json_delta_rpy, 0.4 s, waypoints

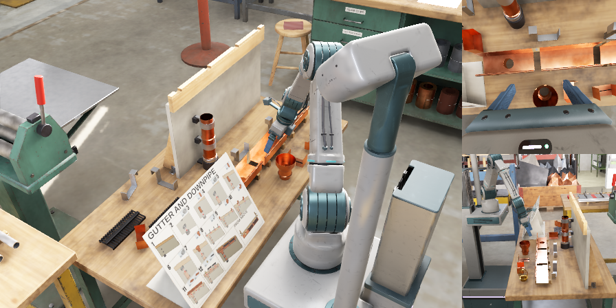R 434 -394 169, 32 2 -95, 5 -100 0, 100. Base. Camera -221 768 1211, 46 -62 -64, -82 -57 -4

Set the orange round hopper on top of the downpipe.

{"arm": {"position": {"x": -42.4, "y": -15.5, "z": -47.8}, "rotation": {"roll": 0.1, "pitch": -1.3, "yaw": 0.0}}}
